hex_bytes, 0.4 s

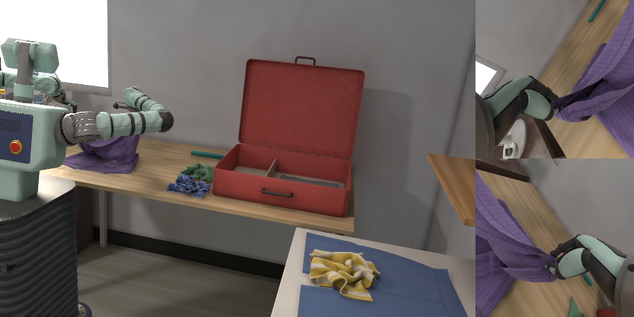R -448 551 2029, 0 100 0, 4 0 100, 0, tips 17 36 103, 20 49 105, 2 46 105. L -784 551 2119, 0 100 -1, -51 -1 -86, 0, tips 14 -38 102, 17 -44 105, 4 -42 103. Base. Camera 748, 2 31 95, 100 -8 0

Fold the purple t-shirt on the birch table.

73C9466A5800800800FFF8008008008008008008008008007436E36A48187F87C1FFF800800800800800800800800800800800800
